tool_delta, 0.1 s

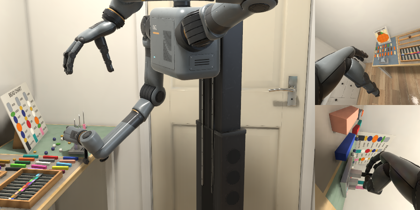R -377 572 1796, 1 31 95, -95 -30 11, 0, tips 17 33 108, 25 55 109, 6 44 67, -13 41 60. L -191 169 1155, -6 100 -1, 92 6 38, 96, tips 17 13 122, 29 -106 123, 6 -107 125, -18 -107 121. Base. Camera 639, -1 23 97, 100 2 0

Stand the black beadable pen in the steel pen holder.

R500500501500500500501t500499500i500502500m500500499r500500500 L501500500 B500500500
